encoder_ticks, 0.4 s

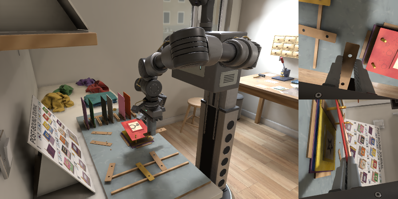R joints 23 36 -99 123 59 -19 95, 411 -65 896, 82 56 -10, 0 18 98, 1. L joints 101 18 -113 117 -67 0 7, 440 131 931, 0 0 -100, 0 -100 0, 23. Torso joints 763. Base. Camera 790 785 1371, -43 -83 -36, -88 47 -1
2313,2457,926,3451,2721,1831,3131,1,3194,2251,758,3377,1280,2052,2130,23,763,0,0,2048

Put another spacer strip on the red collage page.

2310,2452,926,3436,2718,1827,3122,0,3194,2251,758,3377,1281,2052,2130,0,763,0,0,2048
